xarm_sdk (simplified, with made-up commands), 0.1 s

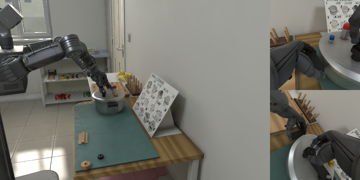R 564 -16 170, -1 0 -100, 98 20 -1, 24, tips 13 20 104, 22 56 106, 3 57 105, -8 33 49, -18 33 45. L 615 60 92, -10 -64 -77, -99 16 0, 60, tips 13 -3 105, 17 -76 106, 3 -76 106, -11 -76 102, -23 -77 91. Base. Camera 185 -1386 624, 40 86 -33, 91 -42 0
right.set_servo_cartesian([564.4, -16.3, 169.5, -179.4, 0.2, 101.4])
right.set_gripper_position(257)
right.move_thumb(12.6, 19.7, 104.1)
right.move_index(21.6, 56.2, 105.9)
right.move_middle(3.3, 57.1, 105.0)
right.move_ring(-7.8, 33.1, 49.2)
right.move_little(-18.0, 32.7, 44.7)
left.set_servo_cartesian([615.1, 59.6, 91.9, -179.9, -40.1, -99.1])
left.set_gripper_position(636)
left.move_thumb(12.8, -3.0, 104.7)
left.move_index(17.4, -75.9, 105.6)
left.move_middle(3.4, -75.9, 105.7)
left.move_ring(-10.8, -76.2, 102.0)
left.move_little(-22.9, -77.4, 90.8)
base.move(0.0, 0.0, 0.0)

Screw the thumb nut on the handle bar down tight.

right.set_servo_cartesian([566.7, -16.2, 174.9, -180.0, 0.0, 131.4])
right.set_gripper_position(457)
right.move_thumb(12.6, 9.7, 104.1)
right.move_index(20.6, 67.2, 104.9)
right.move_middle(4.3, 66.4, 105.0)
right.move_ring(-7.8, 33.1, 52.2)
right.move_little(-17.7, 33.1, 45.1)
left.set_servo_cartesian([614.9, 59.0, 91.9, -180.0, -40.1, -99.0])
left.set_gripper_position(479)
left.move_thumb(12.7, -8.0, 104.9)
left.move_index(17.3, -71.6, 105.7)
left.move_middle(3.5, -73.0, 105.7)
left.move_ring(-10.0, -76.6, 101.9)
left.move_little(-22.8, -77.5, 91.1)
base.move(0.0, 0.1, 0.0)
